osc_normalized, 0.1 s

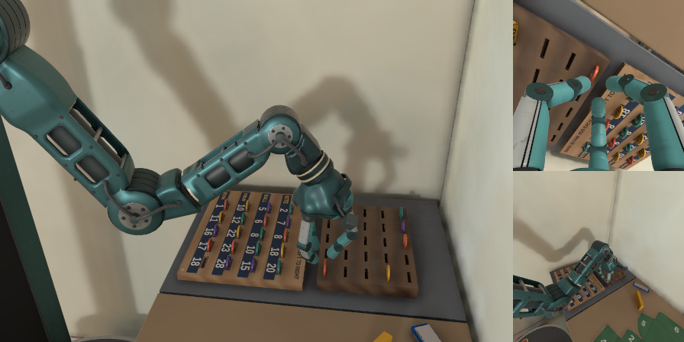R 521 179 70, -1 0 -100, -98 -18 1, 23, tips 0 -20 152, 17 10 153, -17 10 152. Base. Camera 679 -511 628, -32 81 -49, 94 35 -4

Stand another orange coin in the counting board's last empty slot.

[0.004, -0.001, -0.004, 0.000, 0.000, 0.000, 0.69, 0.000, 0.000, 0.000, 0.000, 0.000, 0.000, 0.000, 0.000, 0.000, 0.000, 0.000, 0.000]
